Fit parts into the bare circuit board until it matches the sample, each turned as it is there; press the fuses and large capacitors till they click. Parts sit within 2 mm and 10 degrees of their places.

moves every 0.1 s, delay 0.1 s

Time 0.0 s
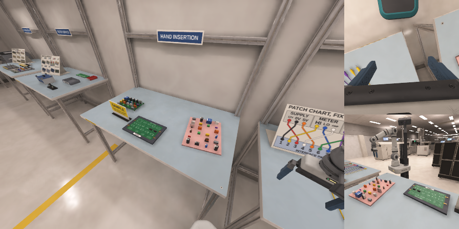C538 R607606285500600500430500572110e548516222 E545538

hold
B500500502
B500500507
B500500514
B499500524
B499500534
R499500500 B499500543
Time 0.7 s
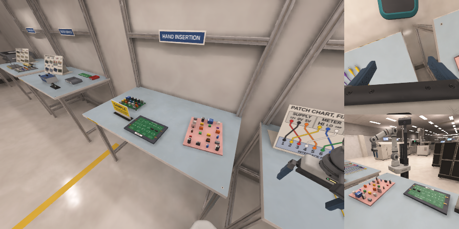C538 R607606285500600500430500572110e548516222 E545538

B499500553
B499500561
B499501570
R500500501 B499500576
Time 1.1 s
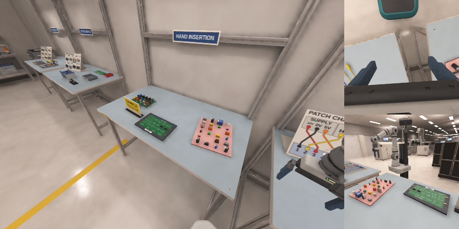C538 R606606285500600500430500572110e548516222 E545538

B499500585
B499501592
R499500502 B498501599
B496500605
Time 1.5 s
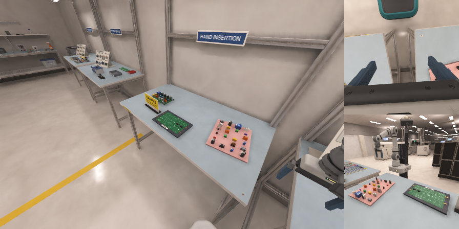C538 R606606285500600500430500572110e548516222 E545538

B498502610
R500501502500499500500 B499503614
B497499613
B497500615
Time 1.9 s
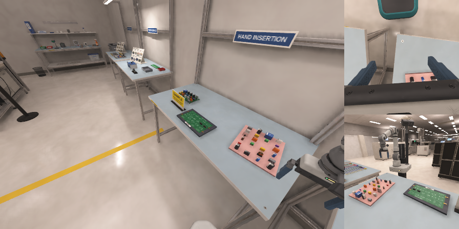C538 R606606285500600499430501571110e548516220 E545538

B500505612
B497500607
B495499609
B499505605
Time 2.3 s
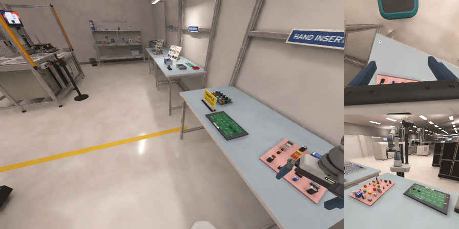C537 R606606286500600500430500571110e547516224 E545538

B498503604
B495497599
B497503597
B496503596
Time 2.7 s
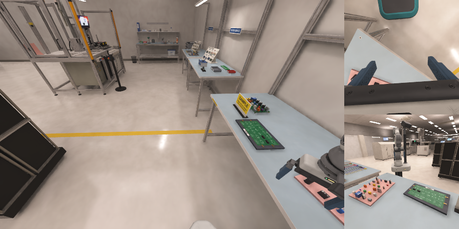C537 R606606286500600501430499571110e547516226 E545538

B494499594
B497502592
B498505587
B496500580
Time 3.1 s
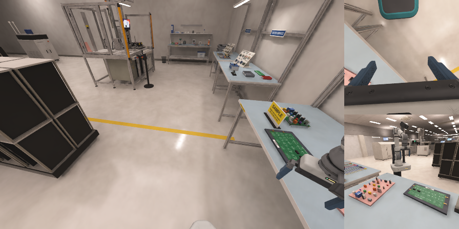C537 R606606286500600500430500571110e547516224 E545538

B497501577
B499504570
B497502564
B497501560
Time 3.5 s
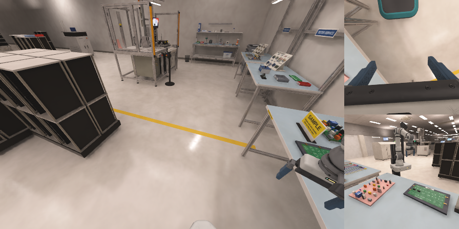C538 R606606285500600499430500571110e548516220 E545538

B499504552
R501502505 B497503543
R502500498500501500500 B497502535
B498503528
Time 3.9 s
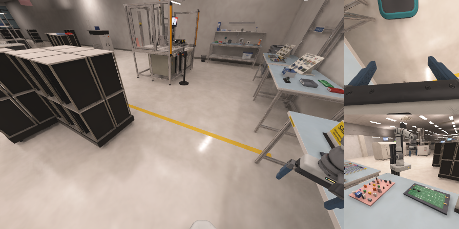C538 R606606285500600499430500571110e548516221 E545538

B498503520
B500503513
R500499497 B505503508
B512503504
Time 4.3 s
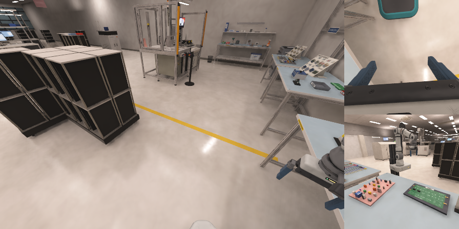C538 R607606285500600500430500572110e548516223 E545538

B519502500
B525502496
R501500500 B530501493
B536501490
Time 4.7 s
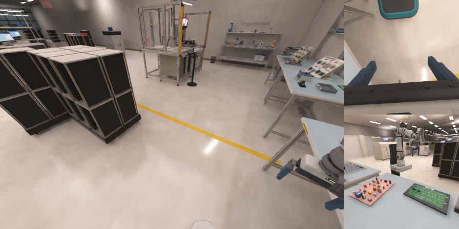C538 R607606285500600500430500572110e548516222 E545538

B541500490
B546500490
B549500490
B551499490
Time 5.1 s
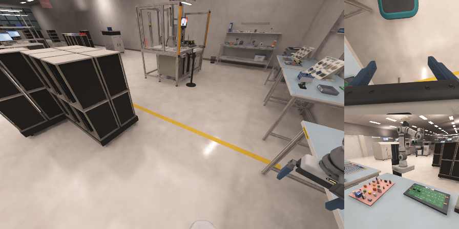C538 R607606285500600500430500572110e550516224 E545538

B554499490
B555498489
B555498489
B554497490
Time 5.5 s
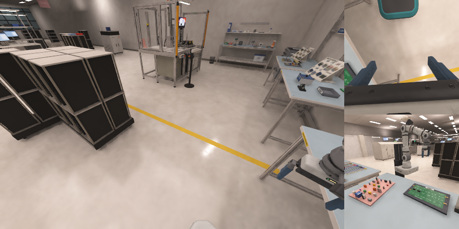C538 R607606285500600500430500572110e547516222 E545538

B552497490
B550497492
B547497494
B543496496
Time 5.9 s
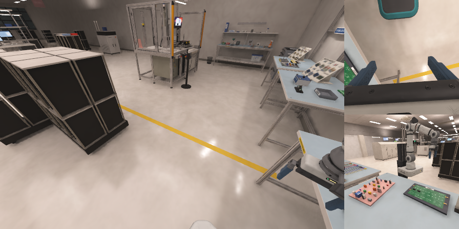C538 R607606285500600500430500572110e549516223 E545538

B538496498
B533496502
B527496505
B521496507
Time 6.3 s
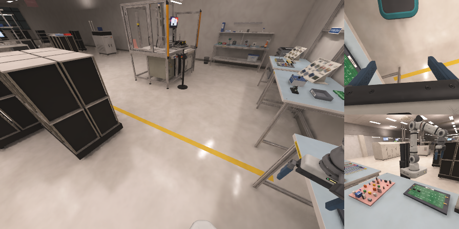C538 R607606285500600500430500572110e547516222 E545538

B515496508
B508496508
B503496505
B500496498
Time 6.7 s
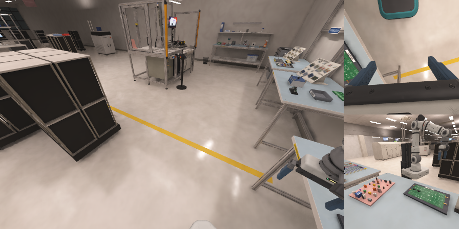C538 R606606285500600500430500572110e547516221 E545538

B500496487
B500496473
R501500500 B500496457
R500500499 B500496442
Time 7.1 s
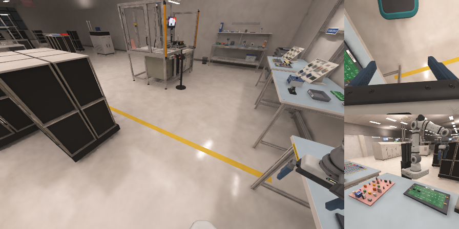C538 R607606285500600500430500572110e547516222 E545538

B501496430
B500496420
R500500500 B500496409
R500499499 B501495400
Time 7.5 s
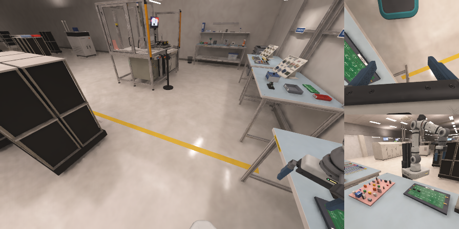C538 R607606285500600500430500572110e548516222 E545538

B500496394
B498497388
B501494386
R503501499 B502493384
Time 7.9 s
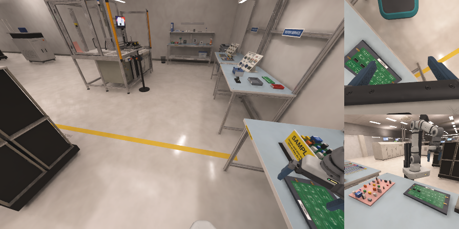C538 R607605285500600500430500572110e550516221 E545538

R504502500500501501500 B498498386
B499495388
B502490399
B500494403
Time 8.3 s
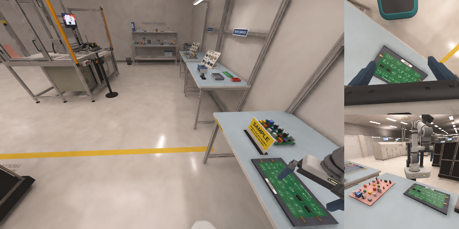C538 R608605284500600500431500573110e550516222 E545538

R493498501 B499495406
B501490419
B498493427
B498493430
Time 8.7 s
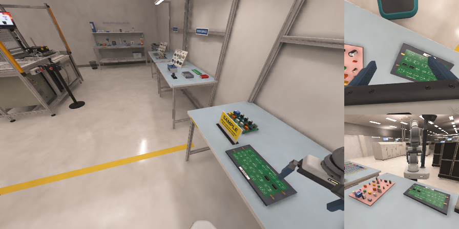C538 R606606285499600500431500572110e546516222 E545538

R496499501500499499500 B498490442
B497491452
B496491458
R496498500 B497490470
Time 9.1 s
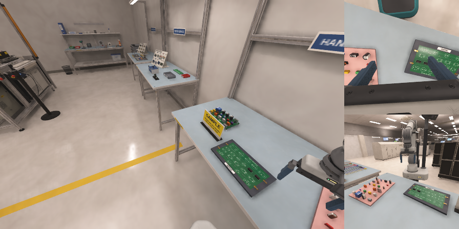C538 R607607285499600500430500572110e547516222 E545538

hold
hold
R497499501
hold
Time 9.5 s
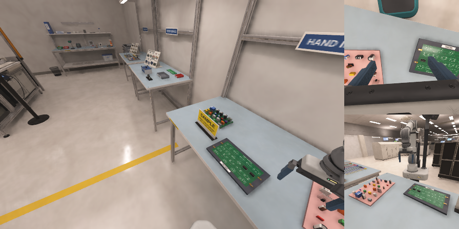C538 R607606285500600500430500572110e548516222 E545538

hold
hold
hold
hold
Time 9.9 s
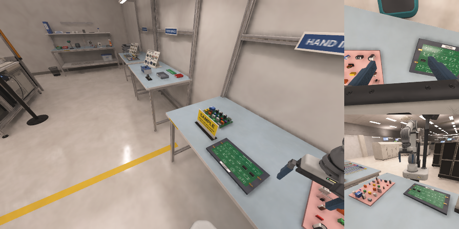C538 R607606285500600500430500572110e548516222 E545538

hold
B500500500 E497500
E482500
E454500
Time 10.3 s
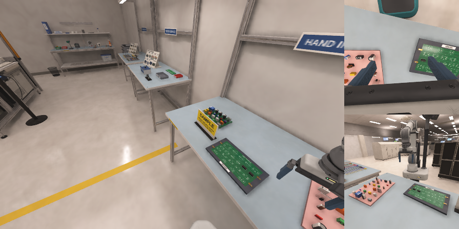C538 R606606286500600500430500571110e548516222 E545538

E420500
E389500
E367500
E357500
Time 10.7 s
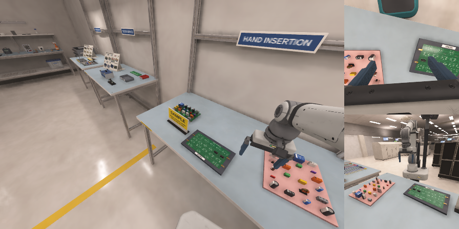C538 R580606319500600500410500543110e547516239 E525538

E361500
E377500
E404500
E439500
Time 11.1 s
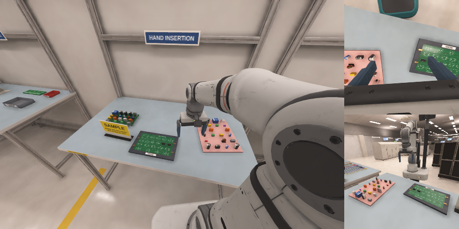C538 R511606348500600500402500482110e532516264 E489538

hold
hold
hold
hold
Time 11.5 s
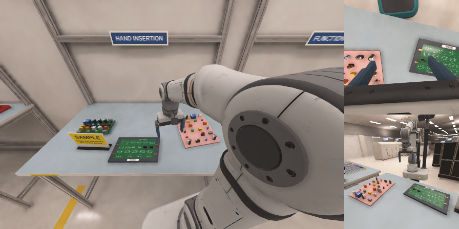C538 R498606349500600500404500471110e527516267 E483538

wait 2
R502503511500501500460
R505507523500503500460
R507511537500509500460
R509514546500516500460
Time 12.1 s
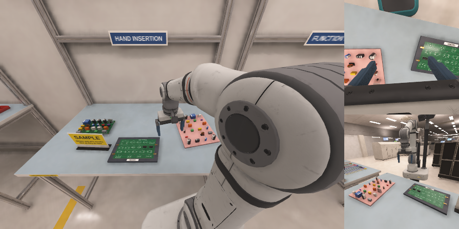C538 R500608355500600499403500475103e525516276 E483538

R510515550500524500460
R511516552501530500460
R511515552501533500460
R511515552501534500460
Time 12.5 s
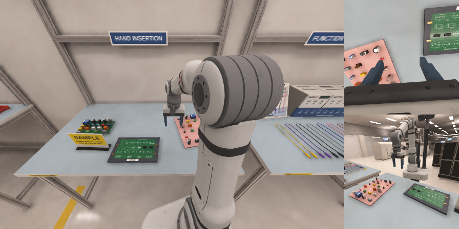C538 R503613374500600499400500506071e521518292 E483538

R510516552501535500466
R510516551501535500500
R511515551500535500500
R511515552500534500500
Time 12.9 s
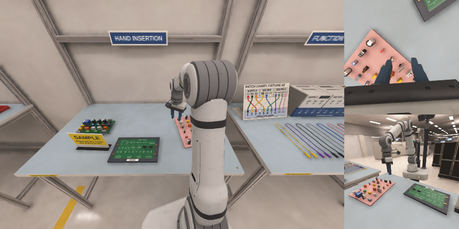C538 R508620397500600500416500555035e520525313 E483538

R510516552501534499500
R510516551501534499500
R510519549501530500500
R510524547501525500500
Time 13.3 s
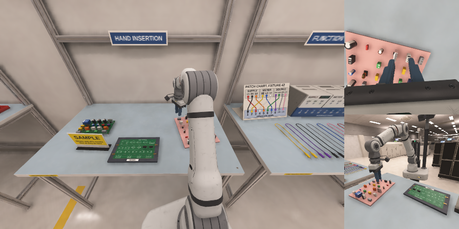C538 R513627419500600499454501589028e520537333 E483538

R507531540501517500500
R505535530501509500500
R504534518501504500500
R502529509
